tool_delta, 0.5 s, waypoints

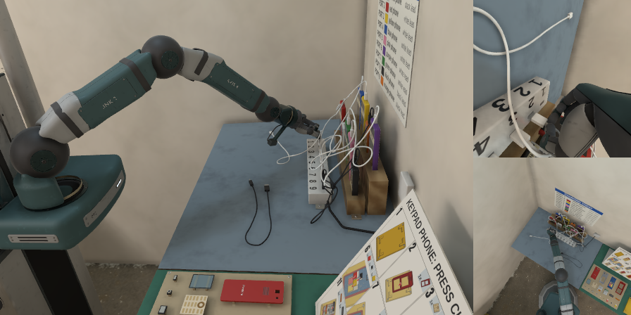R 222 535 1120, 83 53 -17, 10 15 98, 0, tips 18 36 106, 19 51 108, 7 44 71. Base. Camera 606, -5 46 89, 99 11 0

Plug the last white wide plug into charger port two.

R502497501500500500501t502519488i504482486m500500495 B500500500
